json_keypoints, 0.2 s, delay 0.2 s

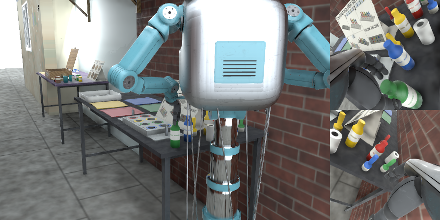R 250 -240 183, 0 0 -100, 98 18 0, 96, tips 15 -12 123, 21 106 124, 4 106 125. L 247 195 138, 0 0 -100, -98 21 0, 57, tips 15 -11 124, 21 -83 125, 4 -83 125. Base. Camera -1239 293 532, 97 -3 -22, -3 -100 0
{"right": {"points": [250.3, -240.0, 303.2, 193.2, -250.6, 183.2, 307.4, -230.3, 183.2], "thumb": [15.0, -12.0, 123.1], "index": [21.2, 105.6, 124.3], "middle": [4.0, 106.3, 125.3]}, "left": {"points": [247.4, 194.6, 258.2, 209.8, 202.7, 138.2, 285.1, 186.7, 138.2], "thumb": [14.8, -11.2, 124.3], "index": [21.1, -83.0, 125.3], "middle": [4.2, -83.2, 124.9]}, "base": [0.0, 0.0, 0.000]}

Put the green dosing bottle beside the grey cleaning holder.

{"right": {"points": [250.4, -240.1, 299.7, 193.2, -250.8, 179.8, 307.4, -230.5, 179.6]}, "left": {"points": [247.3, 194.6, 255.3, 209.8, 202.8, 135.3, 285.1, 186.8, 135.3], "thumb": [14.8, -11.0, 124.3], "index": [21.0, -83.2, 125.2], "middle": [4.2, -83.3, 124.8]}, "base": [-0.2, 0.0, 0.000]}
